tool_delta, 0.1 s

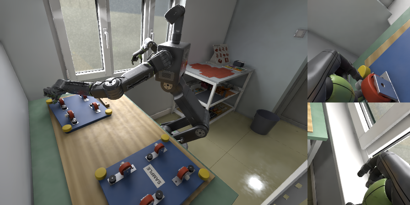R -132 391 1324, 0 100 0, -100 0 3, 35, tips 15 12 124, 15 81 125, 6 44 74, -10 40 66, -21 39 60. L -603 506 765, -40 92 1, 66 30 -69, 3, tips 16 -34 124, 16 -60 125, 7 -45 63, -10 -43 56, -22 -42 51. Base. Camera 565, 4 52 85, 100 -8 0

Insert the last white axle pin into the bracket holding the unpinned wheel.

R500500500500500500499t500500500i500500500m500500500r500500500l500500500 L500502499500500500497t501489496i502510496m500500500r500500501l500500500 B500500500
